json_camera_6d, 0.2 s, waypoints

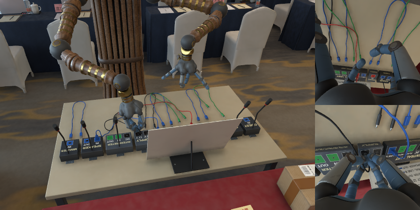R -107 123 1303, 23 83 52, 80 14 -58, 0, tips 0 -6 175, 11 -1 182, 4 9 175, -11 2 177. L 171 -127 1518, 0 80 59, 41 -54 74, 25, tips 0 22 163, 146 0 158, 0 -22 163, -145 0 157. Base. Camera 965, 0 -80 -60
{"right": {"position": [-0.107, 0.123, 1.303], "rotation": [0.557, -0.546, 0.626, 0.798, 0.145, -0.584], "gripper": 0.000, "thumb": [0.000, -0.006, 0.175], "index": [0.011, -0.001, 0.182], "middle": [0.004, 0.009, 0.175], "ring": [-0.011, 0.002, 0.177]}, "left": {"position": [0.171, -0.127, 1.518], "rotation": [-0.914, -0.242, 0.326, 0.406, -0.542, 0.735], "gripper": 0.025, "thumb": [0.000, 0.022, 0.163], "index": [0.146, 0.000, 0.158], "middle": [0.000, -0.022, 0.163], "ring": [-0.145, 0.000, 0.157]}, "base": [0.000, 0.000, 0.000]}

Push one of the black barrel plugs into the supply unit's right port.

{"right": {"position": [-0.109, 0.111, 1.306], "rotation": [0.557, -0.546, 0.626, 0.799, 0.145, -0.584], "gripper": 0.000, "thumb": [0.000, 0.001, 0.171], "index": [-0.016, 0.000, 0.164], "middle": [0.000, -0.003, 0.167], "ring": [0.006, 0.000, 0.167]}, "left": {"position": [0.171, -0.128, 1.518], "rotation": [-0.848, -0.317, 0.425, 0.530, -0.504, 0.682], "gripper": 0.025, "thumb": [0.000, 0.022, 0.163], "index": [0.145, 0.000, 0.157], "middle": [0.000, -0.022, 0.163], "ring": [-0.145, 0.000, 0.158]}, "base": [0.000, 0.000, 0.000]}
